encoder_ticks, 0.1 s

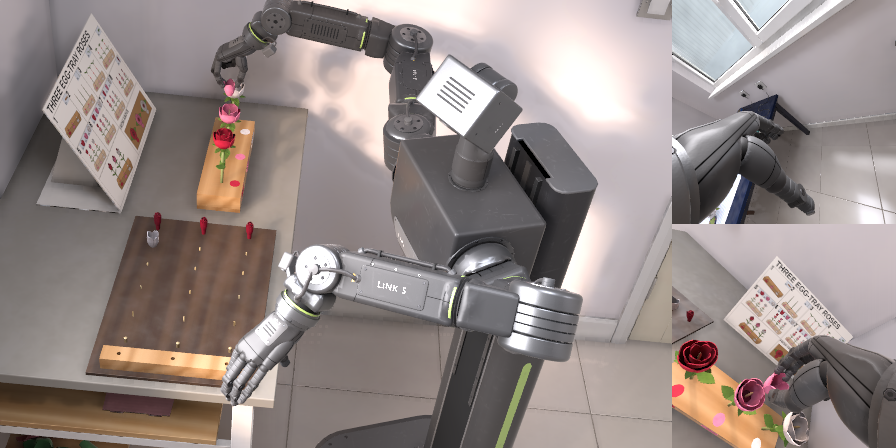R joints 80 115 -75 92 96 -59 -3, 325 -655 250, 0 0 -100, 95 -33 0, 18, tips 13 23 104, 20 54 106, 5 54 105, -8 35 49, -18 34 44. L joints -18 131 32 118 93 -65 74, 483 272 353, 0 0 -100, -94 -34 0, 81, tips 13 10 103, 18 -89 104, 3 -90 105, -11 -90 102, -24 -88 86. Torso joints 689. Base. Camera 726 1116 1402, -28 -71 -65, -95 29 10
2960,3355,1197,3100,3144,1379,2014,18,13,23,104,20,54,106,5,54,105,-8,35,49,-18,34,44,1847,3540,2415,3392,3103,1307,2886,81,13,10,103,18,-89,104,3,-90,105,-11,-90,102,-24,-88,86,689,0,0,2048

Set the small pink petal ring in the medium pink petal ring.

2958,3356,1192,3106,3140,1386,2021,4,13,32,102,20,50,104,5,49,104,-8,35,49,-18,34,43,1847,3540,2416,3391,3102,1308,2886,81,13,10,103,18,-89,104,3,-90,105,-11,-90,102,-24,-88,86,689,0,0,2048
